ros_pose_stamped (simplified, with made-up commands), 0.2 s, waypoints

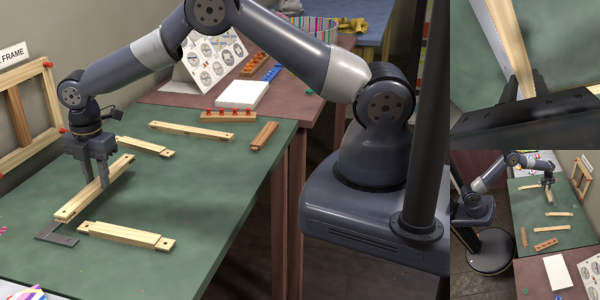R 617 256 56, 0 0 -100, -99 -17 0, 31. Base. Camera -142 884 615, 48 -74 -47, -85 -52 -5
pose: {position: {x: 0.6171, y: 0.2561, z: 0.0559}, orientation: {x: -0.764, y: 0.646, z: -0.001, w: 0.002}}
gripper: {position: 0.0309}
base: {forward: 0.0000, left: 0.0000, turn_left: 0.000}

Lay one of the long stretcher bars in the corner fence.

pose: {position: {x: 0.6216, y: 0.2600, z: 0.0394}, orientation: {x: -0.764, y: 0.645, z: -0.001, w: 0.003}}
gripper: {position: 0.0000}
base: {forward: -0.0002, left: -0.0002, turn_left: 0.000}
